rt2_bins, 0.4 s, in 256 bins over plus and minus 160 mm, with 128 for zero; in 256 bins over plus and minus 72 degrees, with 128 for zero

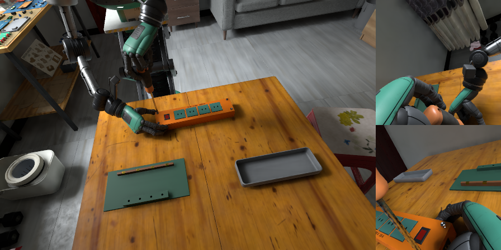R 468 48 704, -20 81 -55, 97 24 0, 68, tips 15 6 124, 23 90 125, 6 89 125, -10 43 56, -22 42 51. L 438 38 901, 3 0 -100, -57 82 -2, 24, tips 14 -27 124, 23 -65 125, 6 -67 126, -10 -43 56, -21 -38 54. Base. Camera 961 143 1237, -64 0 -77, 13 99 -10

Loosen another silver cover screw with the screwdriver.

0 128 128 128 128 128 128 113 128 128 128 128 128 128 128 128 128 128 128 128 128 128 128 128 129 128 128 128 88 230 128 128 128 128 128 128 128 128 128 128 128 128 128 128 128 128 128 128
